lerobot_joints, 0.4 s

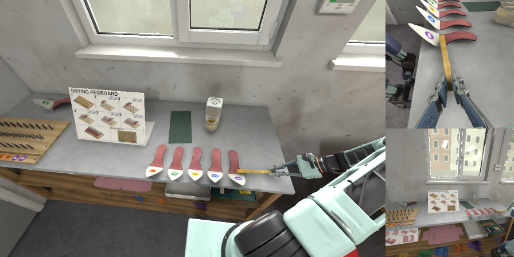R joints 58 66 9 87 26 65 8, 390 -217 30, 10 72 -69, 97 9 23, 13. Torso joints 404. Base. Head 6 49. Camera -2 142 758, 66 7 -75, 10 -99 0
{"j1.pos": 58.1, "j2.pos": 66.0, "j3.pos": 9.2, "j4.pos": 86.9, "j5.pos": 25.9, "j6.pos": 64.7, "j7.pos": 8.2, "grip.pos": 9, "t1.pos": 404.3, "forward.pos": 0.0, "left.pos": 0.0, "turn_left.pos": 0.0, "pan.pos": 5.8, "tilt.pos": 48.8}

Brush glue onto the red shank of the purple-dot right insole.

{"j1.pos": 57.5, "j2.pos": 62.6, "j3.pos": 12.2, "j4.pos": 97.4, "j5.pos": 27.4, "j6.pos": 56.7, "j7.pos": 7.8, "grip.pos": 6, "t1.pos": 403.8, "forward.pos": 0.0, "left.pos": 0.1, "turn_left.pos": 0.0, "pan.pos": 5.6, "tilt.pos": 48.7}
